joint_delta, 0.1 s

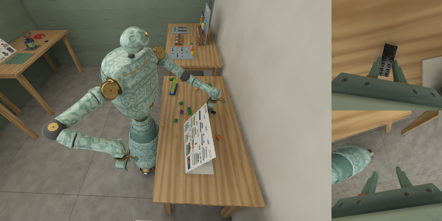R joints 37 95 -62 126 -126 74 166, 283 -432 177, 0 0 -100, 48 -88 1, 50. L joints 38 30 -27 65 72 -105 46, 512 358 52, 2 0 -100, 6 -100 1, 31. Torso joints 392. Base. Camera 711 -605 1087, -39 54 -74, 83 55 -3

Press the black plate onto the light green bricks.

R500500500501499500501500 L412573552655573426694490 B500500500
